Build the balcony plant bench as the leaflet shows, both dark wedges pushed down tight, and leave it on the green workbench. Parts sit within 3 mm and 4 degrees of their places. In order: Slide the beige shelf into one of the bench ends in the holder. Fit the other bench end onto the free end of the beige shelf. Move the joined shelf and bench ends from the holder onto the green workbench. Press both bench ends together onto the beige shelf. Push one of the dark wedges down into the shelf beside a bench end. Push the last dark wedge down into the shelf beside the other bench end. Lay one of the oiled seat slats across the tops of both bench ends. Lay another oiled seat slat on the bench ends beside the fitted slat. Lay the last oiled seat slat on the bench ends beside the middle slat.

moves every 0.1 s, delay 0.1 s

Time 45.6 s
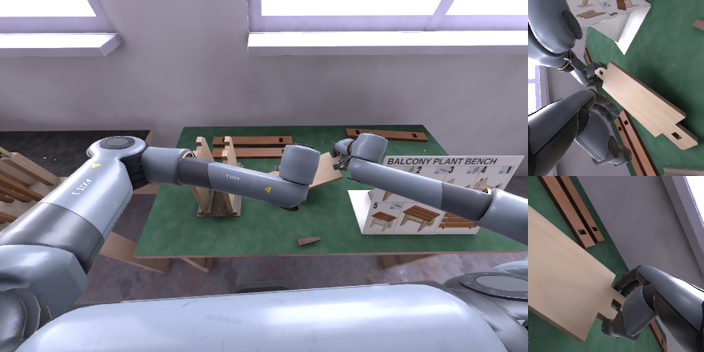C554 R576632367532595508479499598050t517514624i527580625m506581624r484581621e620566269 L519612342453563562412463471060t517491624i527415625m506415625r484415621e431564308

Ri500485498r498497500 L513506501512536535500e522486506
Ri500485498r498497500 L513504502512534534500e521485505
Ri500485498r498497500 L513504502512531533500e521485504
Ri500485498r498497500 L512504502511530532500e520486503
Ri500485498r498497500 L511502503510527530500e517487502
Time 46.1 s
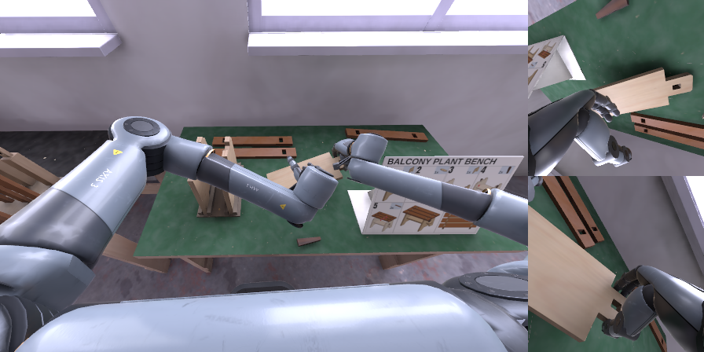C554 R576632367532595508479499598050t517514624i527580625m506581624r484582621e620566269 L527614345478521595445416506060t517491624i527415625m506415625r484415621e443556311

Rt502530493i500485498r498497499 L510502503510524528500e516489501
R499498499500499500500i500485498r498497499 L509502503509521525500e515488501
Ri500485498r498497500 L508501502508518522500e513489501
Ri500485498r498497500e501497501 L506501502506514518500e510493499
Ri500485498r498497500 L505501502505511514500e508496499
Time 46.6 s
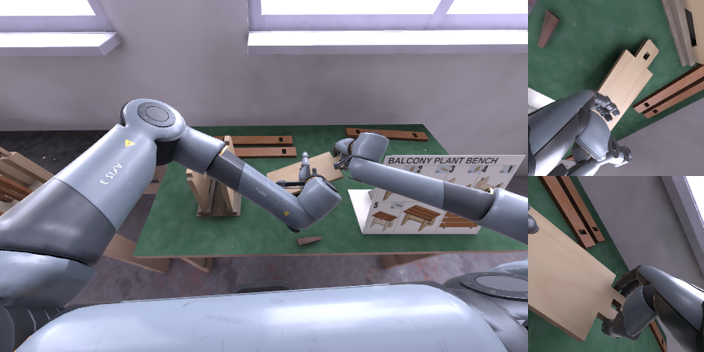C554 R576631367531595508478499598050t517514624i527581625m506581624r484581621e620565269 L532614347510503599490401504060t517491624i527415625m506415625r484415621e450550311

Ri500485498r498497500 L503500501504508510500
Ri500485498r498497500 L501501500502504506500
Ri501485498r498497500 L500500500
R500499500i501485498r498497500
Ri501485498r498497500
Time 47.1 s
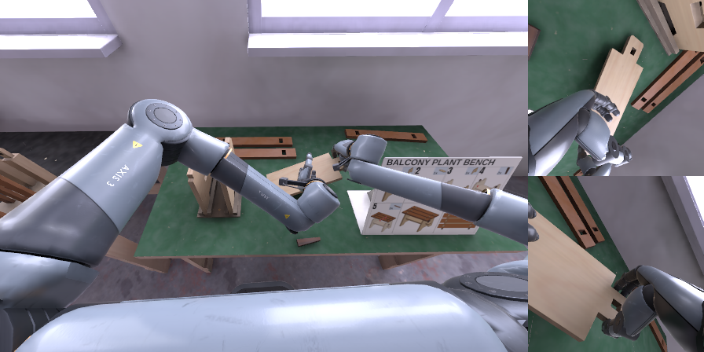C554 R576633367531595508478499598050t517514624i527581625m506581624r484581621e620566269 L534616347517501599500400501060t517491624i527415625m506415625r484415621e452550311

Ri501485498r498497500
Ri501485498r498497500 L500501498t500498500i500502500m500502500r500502500
Ri501485498r498497500 L501512492501499497500t500495500i500505500m500505500r500505500
Ri501485498r498497500 L502524485501497494500m500505500
Ri501485498r498497499 L504534479501496491500t501500500i500501500m500501500r500504500
Ri501485498r498497499 L504540476502496490500t500494500i500504500m500502500r500502500
